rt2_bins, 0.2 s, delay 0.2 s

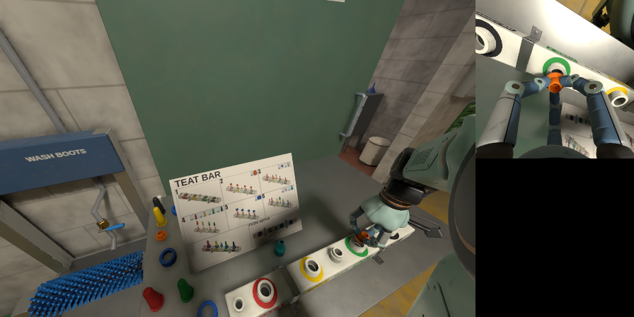R 181 -272 118, 0 0 -100, 9 100 0, 17, tips 0 -16 146, 15 8 146, -15 8 146. Base. Camera 71 179 574, 77 -29 -56, -36 -93 0

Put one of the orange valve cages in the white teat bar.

0 127 130 121 128 128 128 250 128 128 128 128 128 128 128 128 128 128 128 128
